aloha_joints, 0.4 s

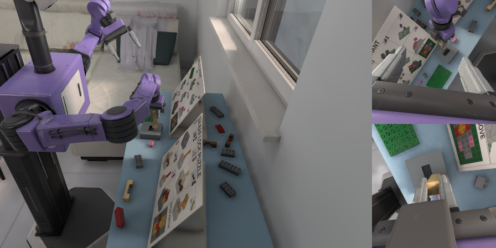R joints 101 9 81 96 -62 -73 27, 426 133 131, 6 33 -94, 98 -19 0, 21. L joints 157 88 85 142 90 104 -40, 310 206 399, 57 -37 -73, -81 -40 -43, 94. Torso joints 645. Base. Camera 497 -849 822, 6 80 -60, 100 -3 7
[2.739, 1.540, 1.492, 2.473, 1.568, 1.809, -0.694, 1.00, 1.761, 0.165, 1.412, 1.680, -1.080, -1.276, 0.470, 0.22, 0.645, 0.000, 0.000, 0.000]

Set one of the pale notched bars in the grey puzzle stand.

[2.738, 1.541, 1.492, 2.474, 1.569, 1.807, -0.694, 1.00, 1.713, 0.094, 1.437, 1.639, -1.085, -1.283, 0.393, 0.12, 0.645, 0.000, 0.000, 0.000]
